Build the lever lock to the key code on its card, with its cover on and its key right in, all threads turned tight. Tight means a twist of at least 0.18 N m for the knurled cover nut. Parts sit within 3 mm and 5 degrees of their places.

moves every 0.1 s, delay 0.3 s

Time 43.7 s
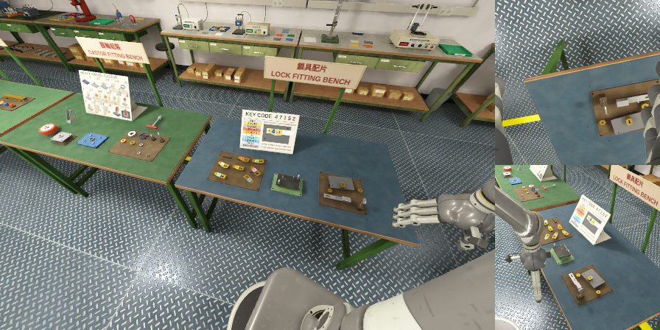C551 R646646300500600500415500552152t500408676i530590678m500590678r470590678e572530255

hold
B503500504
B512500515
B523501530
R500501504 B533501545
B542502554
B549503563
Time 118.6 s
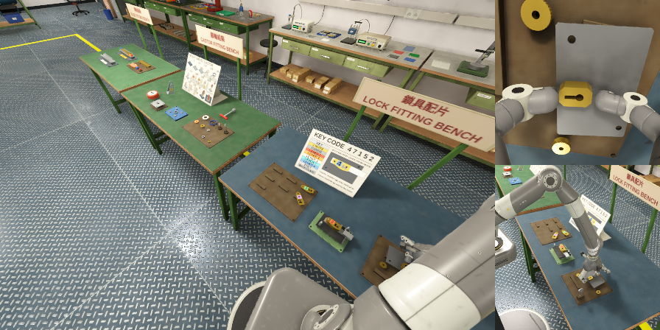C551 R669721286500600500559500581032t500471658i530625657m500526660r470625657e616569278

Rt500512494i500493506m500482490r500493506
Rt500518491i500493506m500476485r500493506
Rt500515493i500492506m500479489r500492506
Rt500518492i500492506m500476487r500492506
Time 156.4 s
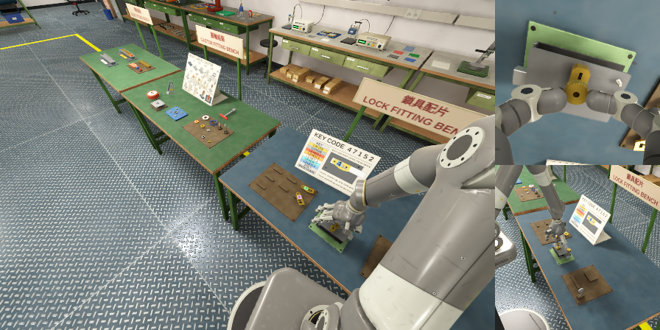C551 R597701327500600500407500538018t500477658i530595676m500519660r470595676e579544284

R492513506500490501500
R497510501
R499503500501500500500
hold
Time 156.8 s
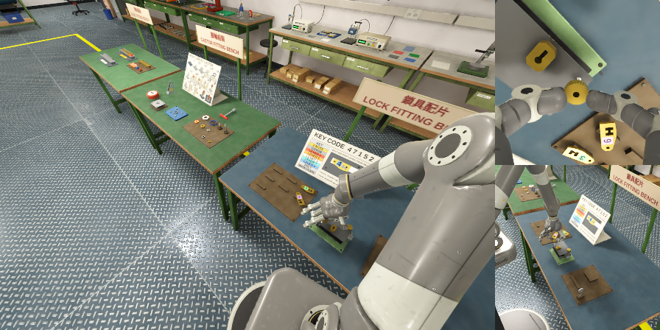C551 R589704333500600500400500501018t500477658i530595676m500519660r470595676e580548288

hold
hold
hold
R500500500
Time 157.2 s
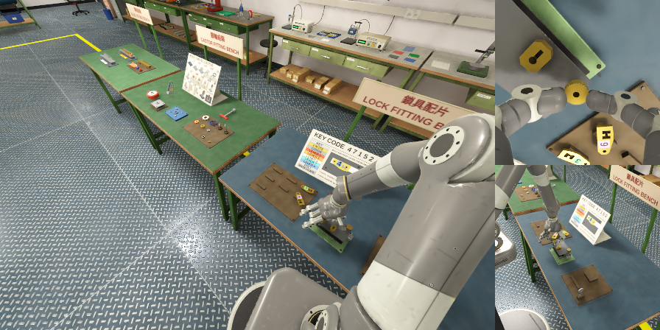C551 R588705333500600500400500500018t500477658i530595676m500519660r470595676e580548289

hold
R501502500
R501503500
R500504500
R500504499
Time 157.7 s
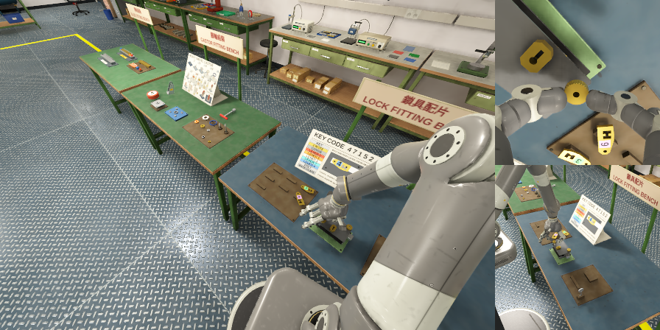C551 R588705333500600500400500500018t500477658i530595676m500519660r470595676e580548289

R500504500
R500503500
R500503500
hold
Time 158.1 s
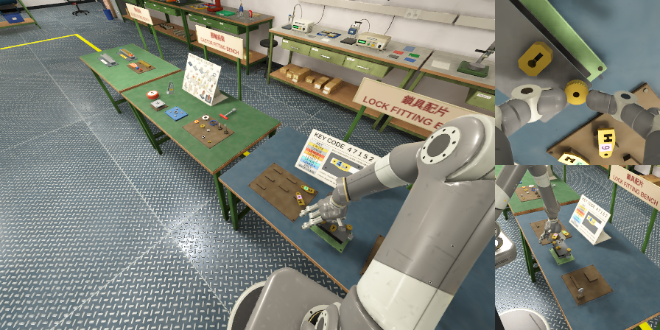C551 R588707333500600500400500500018t500477658i530595676m500519660r470595676e580549290

hold
hold
R500499500t500505498m500493497
R500498500500499501500t500500501m500499500
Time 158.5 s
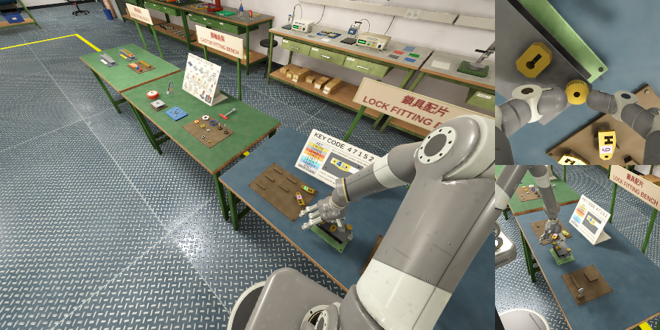C551 R588708333500600500400500501018t500478658i530595676m500519660r470595676e580550291

R499496500500499506500t500498500m500502500
R498494500500500510500t500497500m500503500
R497497500500500507500i500502499m500505500r500502499
R494502499500500503500i500515491r500515492
R490504493i500519489r500517491
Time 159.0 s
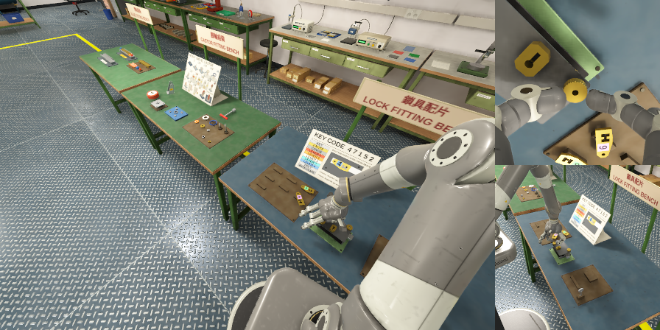C551 R588707333492600500400492500021t500476658i530595676m500520660r470595676e587550287

R490503488i500519488r500516490
R487503489i500515490r500514490
R483502496r500511492
R483502506
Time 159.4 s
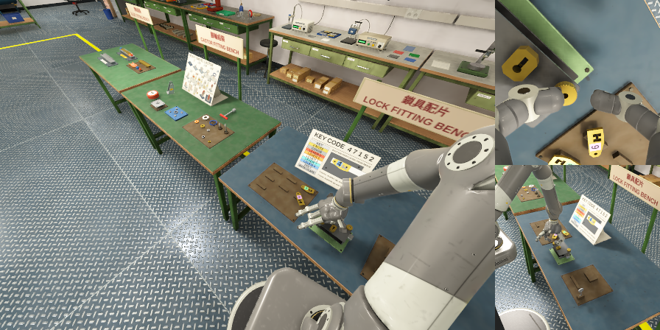C551 R584707331490599500401490500025t500475657i530612667m500523660r470610668e588550286

R489502514
R498502517
R507502516i500500499
R514501510t500499502
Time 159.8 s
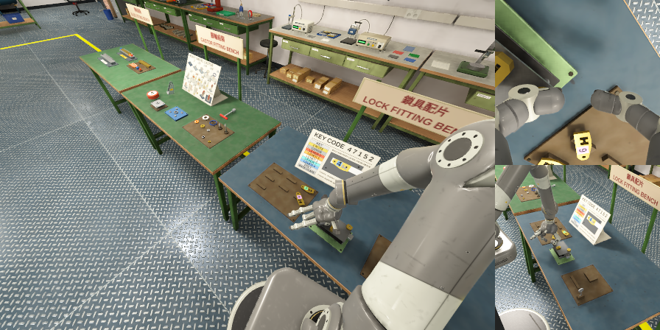C551 R579708333490599500401490500025t500475657i530622660m500523660r470621660e585550289

R518501503t500498502
R516501493i500502498
R512501486t500497502i500502498
R502502483t500497502i500502498
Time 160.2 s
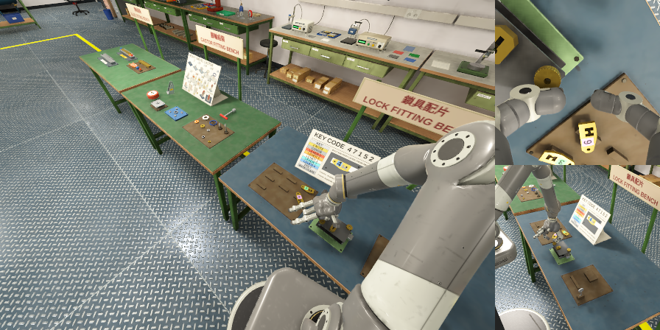C551 R583708337490599500401490500024t500477657i530617664m500523660r470622660e587552289

R494502483t500497502i500502498
R486502489i500503498
R483502497t500497503
R484502506t500498502
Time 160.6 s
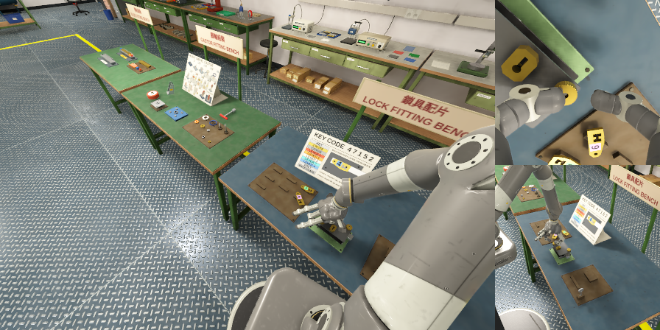C551 R584708330490599501401490500025t500475657i530613666m500523660r470622660e588550286

R489502513t500498502i500505496
R498503517i500505496
R506503516i500505496e502507508
R514502510
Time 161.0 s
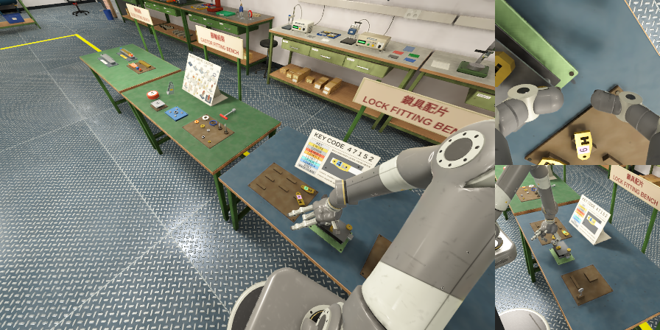C551 R579707333490600500400490500026t500474658i530617664m500523660r470622660e585550289

R518502503i500502498
R516502493
R511502486i500502498
R502502482i500504497
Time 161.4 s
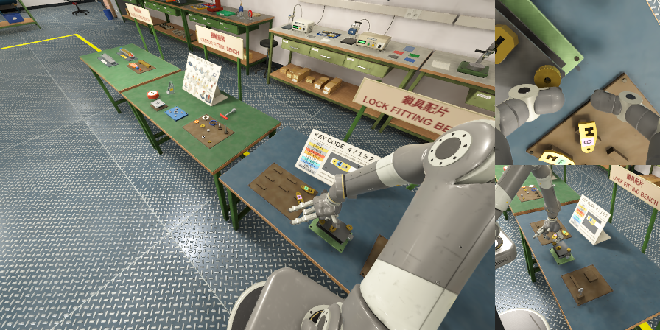C551 R584708337490599500401490500025t500475658i530620661m500523660r470622660e587552290

R493502483
R486502489i500503497
R482502497t500499501i500499500
R484503506
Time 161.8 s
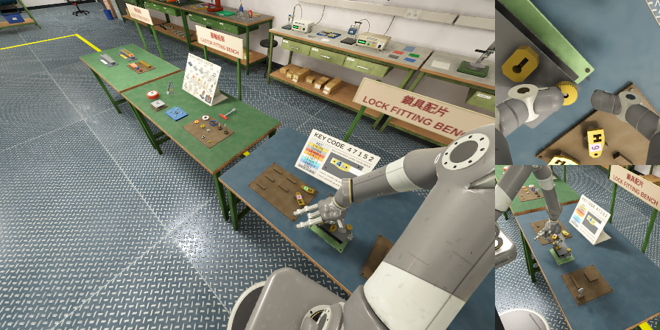C551 R585708331490599501401490500027t500474658i530622660m500523660r470622660e588550287

R488503514t500500501i500499501
R498502517t500500501
R506502517t500500501
R514502511
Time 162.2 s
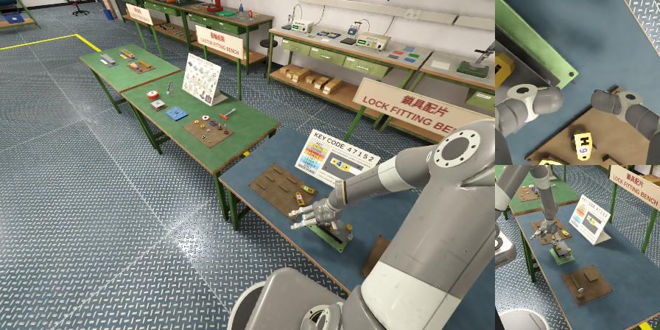C551 R578708333490600500400490500027t500474658i530621660m500523660r470622660e584550289

R518502503
R516501492
R511501485
R502502483
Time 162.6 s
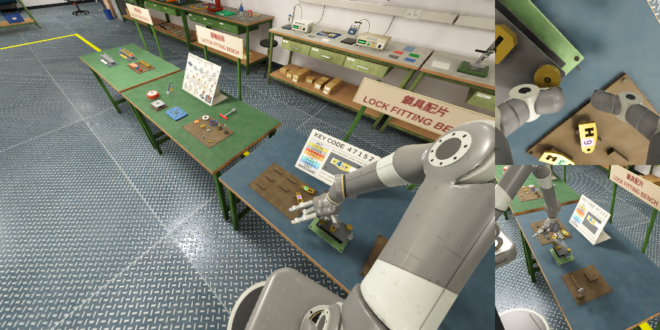C551 R583708337490599500401490500025t500476658i530621660m500523660r470622660e587552290

R494502483
R487502489t500498502
R482502496
R483502506t500498501
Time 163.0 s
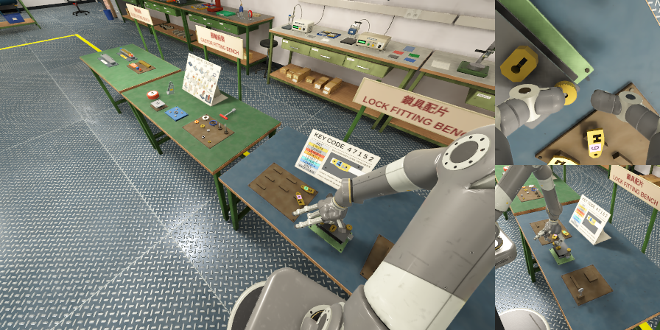C551 R584708331490599501401490500025t500475658i530621660m500523660r470622660e588551287

R488502513
R497502517t500499501
R506502517
R514502511t500499501
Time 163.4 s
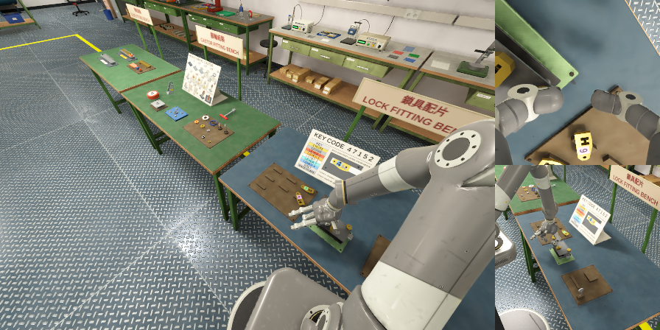C551 R579708333490600500400490500027t500474658i530621660m500523660r470622660e585550289

R518502503t500499501
R516501493
R512501486
R503502482
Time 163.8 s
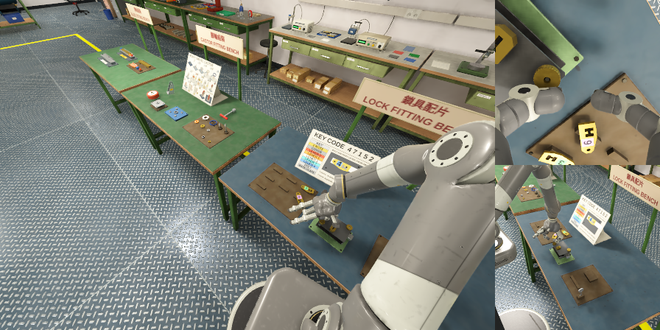C551 R583708337490599500401490500025t500476657i530621660m500523660r470622660e587553290

R494502483
R486502489t500497502
R482502496
R484502505
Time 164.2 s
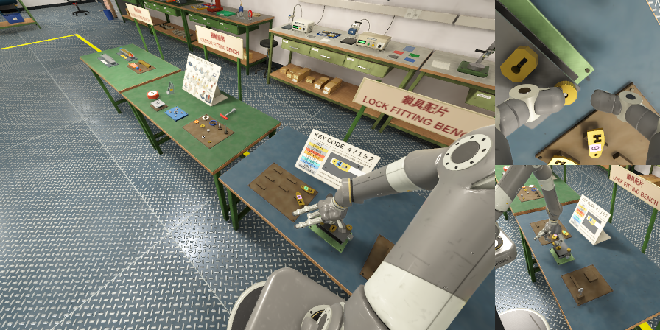C551 R584708331490599501401490500026t500475658i530621660m500523660r470622660e588551287

R488502512t500500501
R493502510
Rt500501501
hold
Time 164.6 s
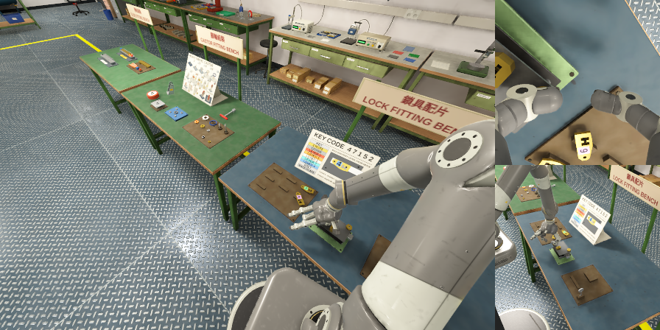C551 R578708333490600500400490500027t500473658i530621660m500523660r470622660e585550289

hold
hold
R504502508e500504505
R508502514
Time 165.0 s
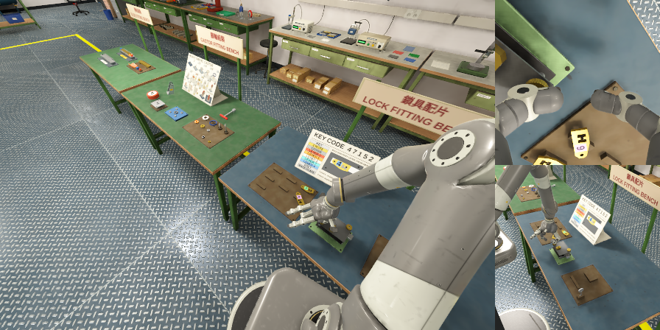C551 R578708333490599500401490500026t500474658i530621660m500523660r470622660e584551290

R514502511
R518502503t500499501
R517501493
R513501487t500497502
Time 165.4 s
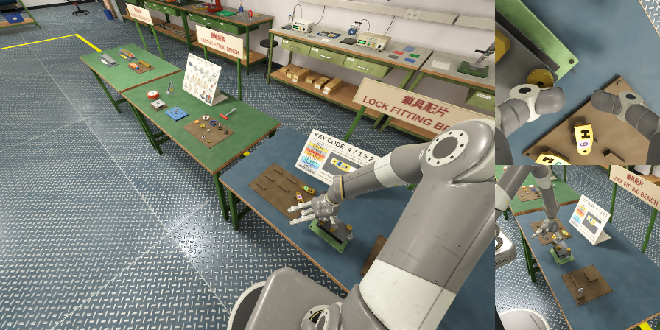C551 R581708337490599500401490500024t500476658i530621660m500523660r470622660e586552290

R508501490500500497500
R506500495500500494500t500496502
R504501499500501493500
R504502501500501494500
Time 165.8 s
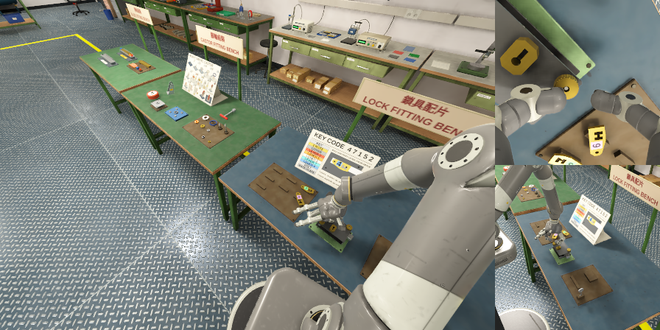C551 R586708334491600500400491499024t500476658i530621660m500523660r470622660e587552289

R503502500500500496500
Rt500499500i500501499r500501499
Rt500501499i500502498r500502498
R500499500i500503498
